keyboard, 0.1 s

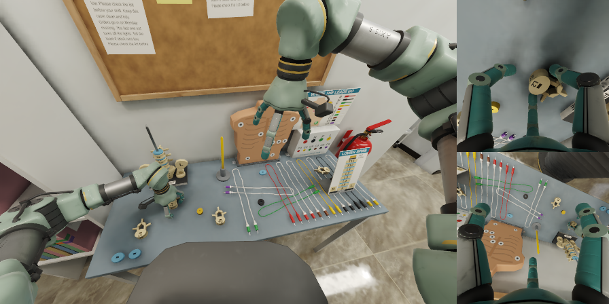R 126 250 326, 0 100 0, -100 0 -2, 142, tips 0 -82 147, 71 41 147, -71 41 147. L -260 669 334, 0 100 0, -94 0 34, 63, tips 0 40 147, 34 -20 147, -34 -20 146. Base. Camera 1470, 0 69 72, 100 0 0

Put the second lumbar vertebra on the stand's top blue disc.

-
